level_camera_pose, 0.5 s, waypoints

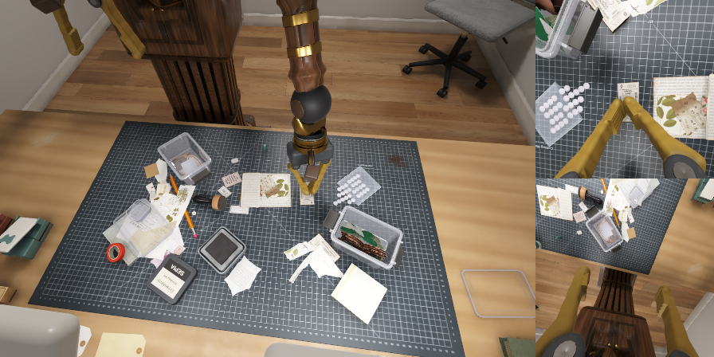R -287 264 435, 0 100 0, -99 0 12, 100. L 82 533 304, 6 96 -29, -98 0 -21, 0. Camera 550, -2 85 53, 100 3 0
R428566359500600500401500512100 L520633326506596471402500479000

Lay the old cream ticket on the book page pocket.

L519631322497596471400500509000
